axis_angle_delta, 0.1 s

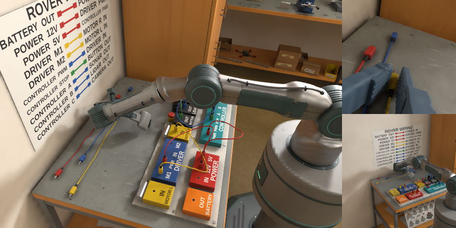R 775 -114 20, 3 -90 -44, -100 -3 1, 12. Base. Camera 391 710 726, 16 -75 -65, -97 -25 5

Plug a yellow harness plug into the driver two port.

position: 0.0 0.0 0.0; gripper: 0.0
base: 0.0 0.0 0.0
